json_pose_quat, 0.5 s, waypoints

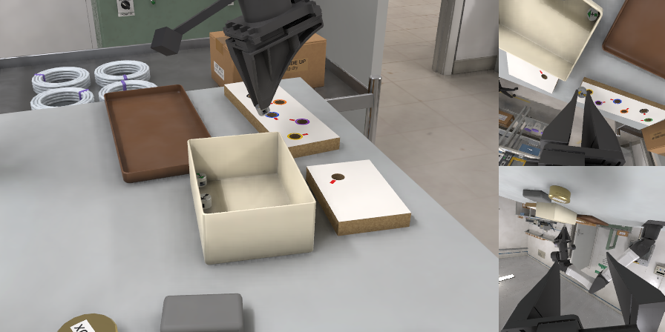R 193 -91 125, 48 84 -26, -85 37 -37, 75. L 497 261 92, 29 -4 -95, -30 95 -13, 14. Camera 387 -382 363, 13 86 -49, 99 -16 -1
{"right": {"position": [0.193, -0.091, 0.125], "rotation": [0.575, -0.527, 0.595, 0.195], "gripper": 0.075}, "left": {"position": [0.497, 0.261, 0.092], "rotation": [0.144, -0.160, 0.976, -0.042], "gripper": 0.014}}

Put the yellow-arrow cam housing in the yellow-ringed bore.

{"left": {"position": [0.515, 0.278, 0.092], "rotation": [0.117, -0.481, 0.862, -0.111], "gripper": 0.004}}
